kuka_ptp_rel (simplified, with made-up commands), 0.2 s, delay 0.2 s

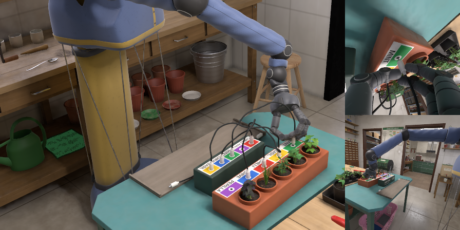R joints 93 16 -130 76 -72 -33 148, 988 -291 890, 49 -57 -66, 87 29 39, 0, tips 0 -13 159, 15 14 163, -15 0 157. Torso joints 792. Base. Camera 1500 -1843 1878, -49 73 -47, 85 52 -7

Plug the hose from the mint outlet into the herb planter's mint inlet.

PTP_REL {A1 -0.32, A2 0.23, A3 0.16, A4 -0.17, A5 0.62, A6 0.07, A7 -0.37}
SET_thumb({thumb_x 0.0, thumb_y 0.0, thumb_z -1.0})
SET_index({index_x 0.0, index_y 0.0, index_z -1.0})
